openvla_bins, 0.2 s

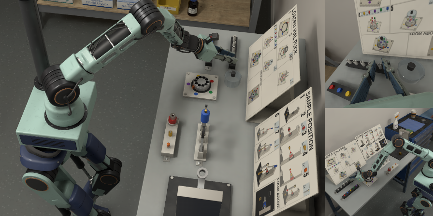R 290 -213 2107, 79 18 58, 28 74 -61, 23. Base. Camera 1536, 2 -64 -77

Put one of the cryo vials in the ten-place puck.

128 128 128 129 127 129 0 128 128 128
